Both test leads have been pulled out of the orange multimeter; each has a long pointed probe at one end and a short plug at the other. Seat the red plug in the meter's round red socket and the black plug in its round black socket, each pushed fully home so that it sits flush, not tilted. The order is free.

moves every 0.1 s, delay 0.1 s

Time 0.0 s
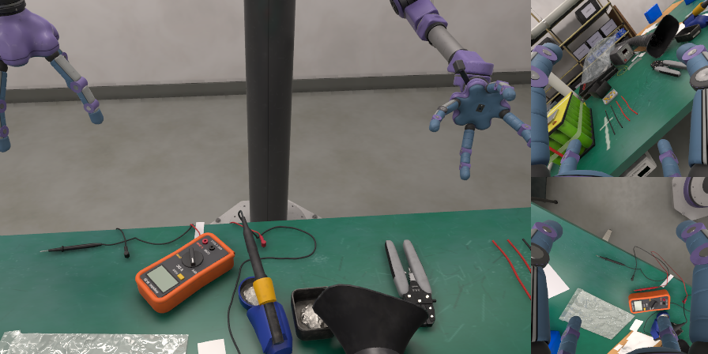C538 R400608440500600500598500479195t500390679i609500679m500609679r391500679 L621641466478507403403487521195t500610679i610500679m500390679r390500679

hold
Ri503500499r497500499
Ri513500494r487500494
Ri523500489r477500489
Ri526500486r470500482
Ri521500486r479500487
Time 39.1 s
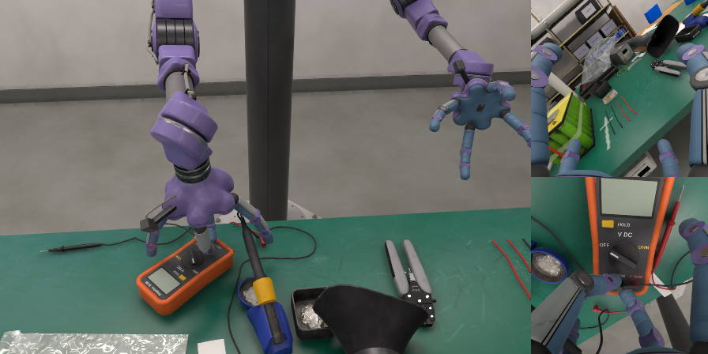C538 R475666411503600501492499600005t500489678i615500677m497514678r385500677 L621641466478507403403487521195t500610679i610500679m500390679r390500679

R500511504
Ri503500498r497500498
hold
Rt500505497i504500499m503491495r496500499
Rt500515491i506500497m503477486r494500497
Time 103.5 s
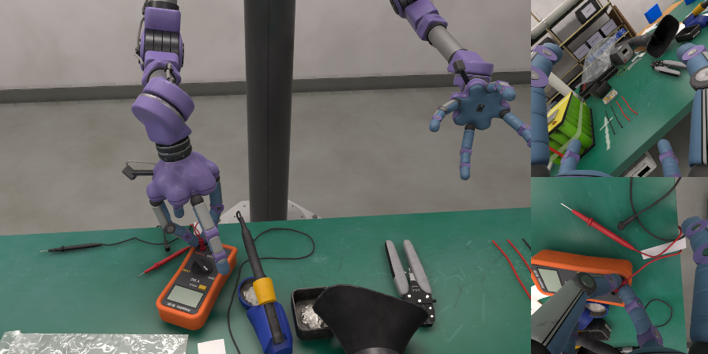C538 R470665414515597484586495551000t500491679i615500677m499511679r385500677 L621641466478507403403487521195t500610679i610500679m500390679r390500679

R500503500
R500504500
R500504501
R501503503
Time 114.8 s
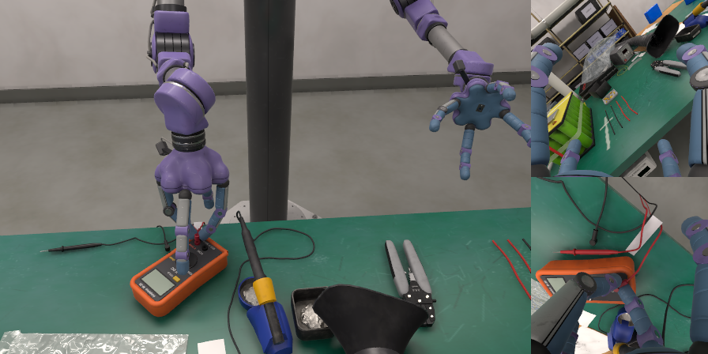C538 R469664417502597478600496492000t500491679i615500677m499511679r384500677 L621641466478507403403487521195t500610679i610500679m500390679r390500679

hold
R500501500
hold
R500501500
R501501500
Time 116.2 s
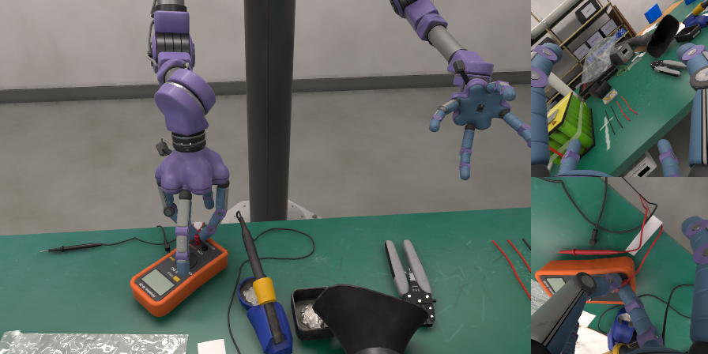C538 R469664417502597478600496492000t500491679i615500677m499511679r384500677 L621641466478507403403487521195t500610679i610500679m500390679r390500679

R500498499501509500500
R501498499502513500500
R502499499502517500500
R502500499502518500500
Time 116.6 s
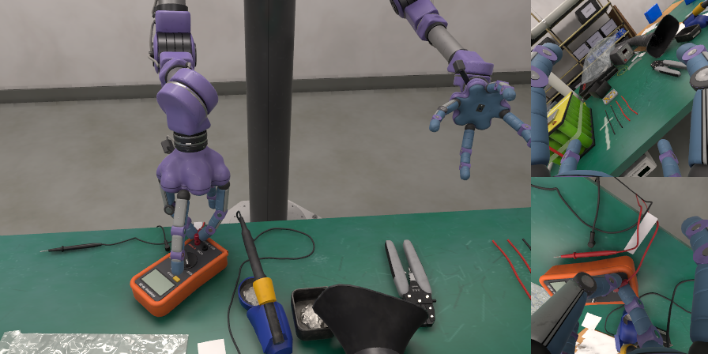C538 R469664417499598479597496477000t500491679i615500677m499511679r384500677 L621641466478507403403487521195t500610679i610500679m500390679r390500679

R501500499503518499500
R501499498503518499500
R501499498502519499500
R502500499502519499500
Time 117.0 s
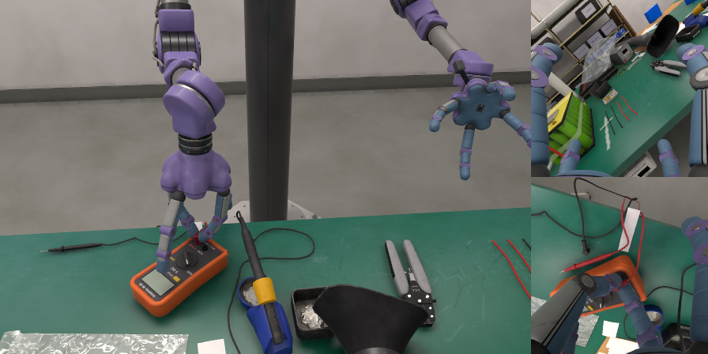C538 R469664416495599484587497451000t500491679i615500677m499511679r384500677 L621641466478507403403487521195t500610679i610500679m500390679r390500679

R501500499502517499500
R500499498501510499500
hold
R500500500
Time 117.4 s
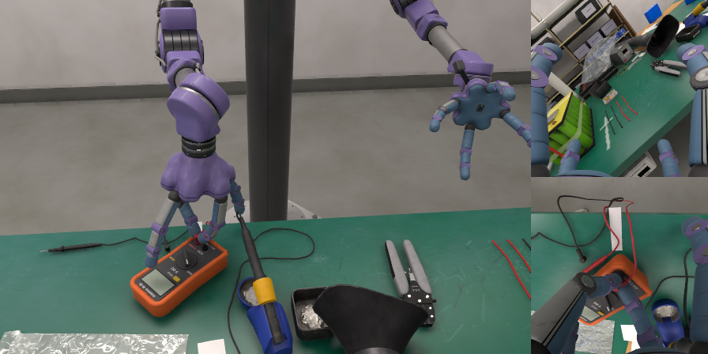C538 R470664416493599487576497435000t500491679i615500677m499511679r384500677 L621641466478507403403487521195t500610679i610500679m500390679r390500679

hold
R500500500500500500500m502466474
hold
hold
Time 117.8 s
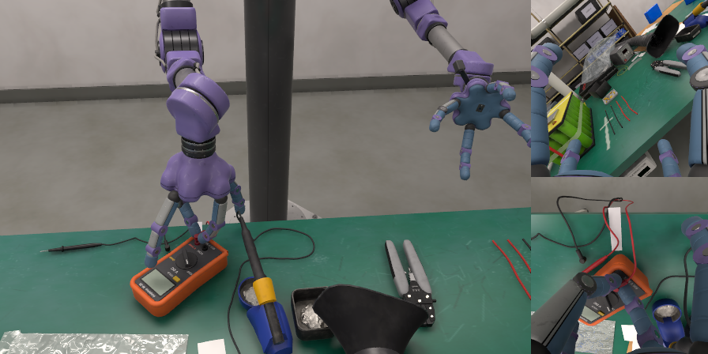C538 R470664416493599487576497435000t500491679i615500677m499511679r384500677 L621641466478507403403487521195t500610679i610500679m500390679r390500679

R500501500
hold
R500502501
hold
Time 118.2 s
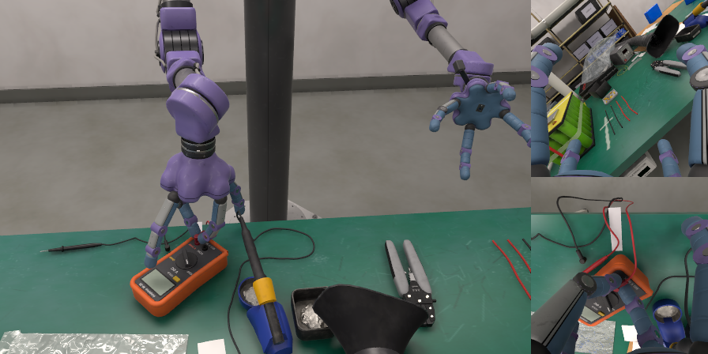C538 R470664416493599487576497435000t500491679i615500677m500511679r384500677 L621641466478507403403487521195t500610679i610500679m500390679r390500679

R500502500
hold
R500500500
hold
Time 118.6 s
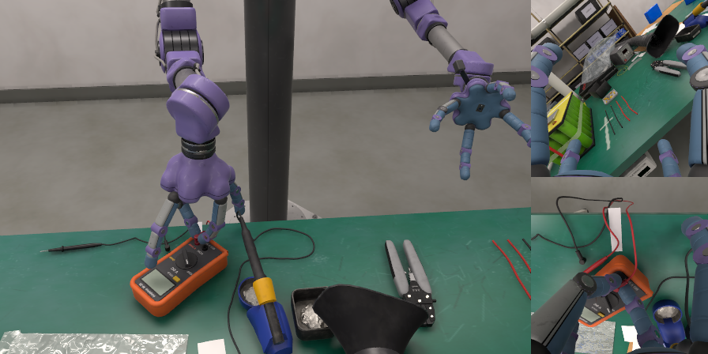C538 R470664416493599487576497435000t500491679i615500677m500511679r384500677 L621641466478507403403487521195t500610679i610500679m500390679r390500679

hold
hold
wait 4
R500500499
hold
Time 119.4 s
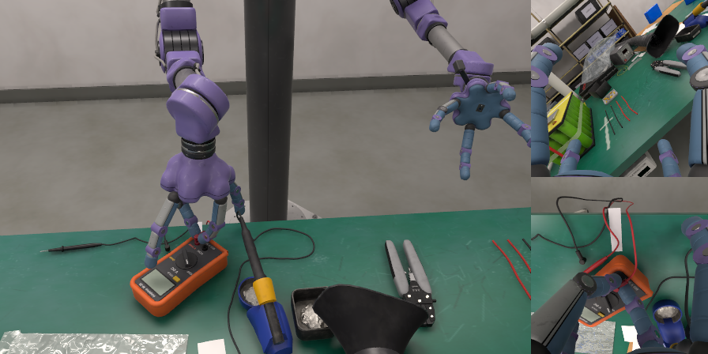C538 R470664416493599487576497435000t500491679i615500677m500511679r384500677 L621641466478507403403487521195t500610679i610500679m500390679r390500679

hold
R500500500
R500500501
hold
hold
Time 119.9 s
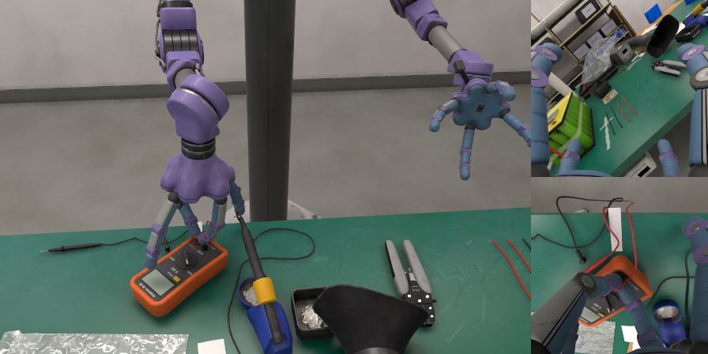C538 R470664416493599487576497435000t500491679i615500677m500511679r384500677 L621641466478507403403487521195t500610679i610500679m500390679r390500679

R499500500
hold
R499500499
R500500499
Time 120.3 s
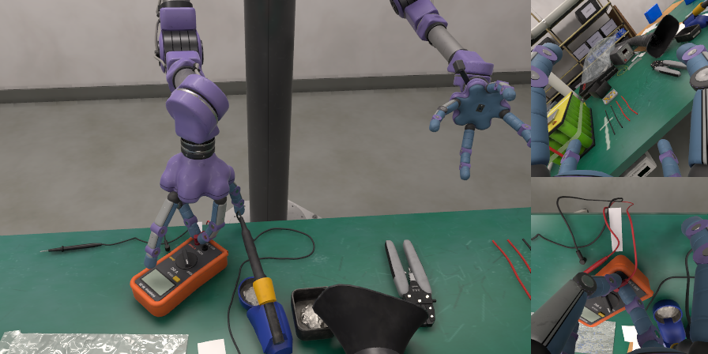C538 R469664416493599487576497435000t500491679i615500677m500511679r384500677 L621641466478507403403487521195t500610679i610500679m500390679r390500679

R501500499
R501500500
R501500501
hold
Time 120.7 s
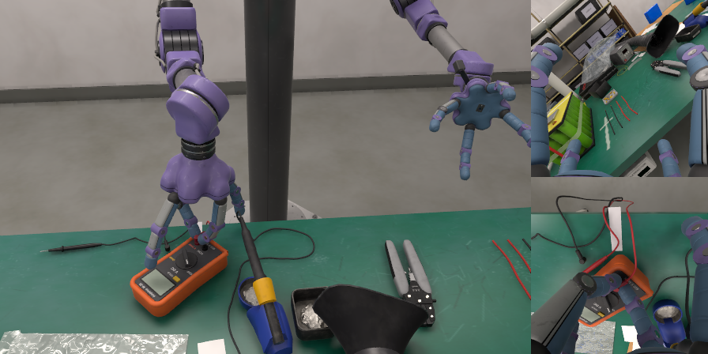C538 R470664416493599487576497435000t500491679i615500677m500511679r384500677 L621641466478507403403487521195t500610679i610500679m500390679r390500679

R500500501
R499500501
R498500500
R499500499
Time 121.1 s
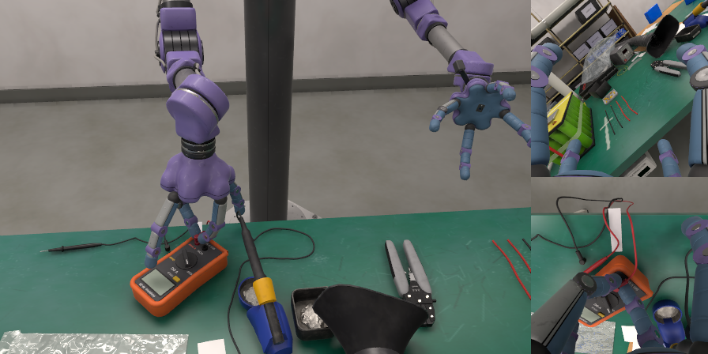C538 R469664416493599487576496435000t500491679i615500677m500511679r384500677 L621641466478507403403487521195t500610679i610500679m500390679r390500679

hold
hold
R501501500
R501502501t500520487m500466474
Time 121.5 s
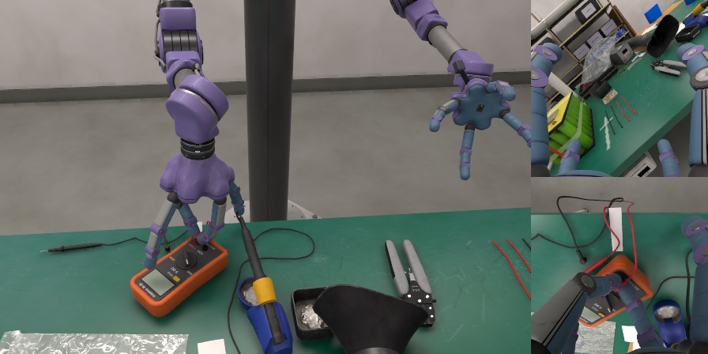C538 R469664416493599487576497435000t500491679i615500677m500511679r384500677 L621641466478507403403487521195t500610679i610500679m500390679r390500679

R500503501
hold
hold
hold
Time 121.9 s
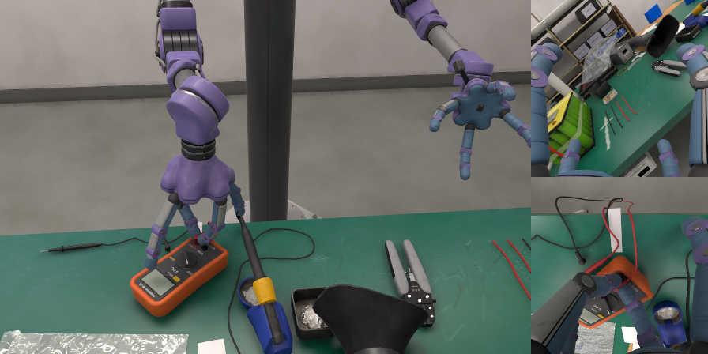C538 R469665416493599487576497435000t500491679i615500677m499511679r384500677 L621641466478507403403487521195t500610679i610500679m500390679r390500679

R500502500
R500503500
R500503500
R500504500
hold
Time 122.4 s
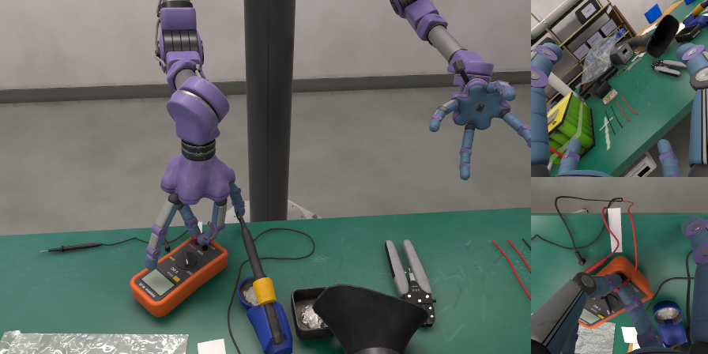C538 R470665416493599487576496435000t500490679i615500677m499510679r384500677 L621641466478507403403487521195t500610679i610500679m500390679r390500679

hold
R500502500t500519488m501469477
R499500500t500513492m501477485
Rt500505498m500492496
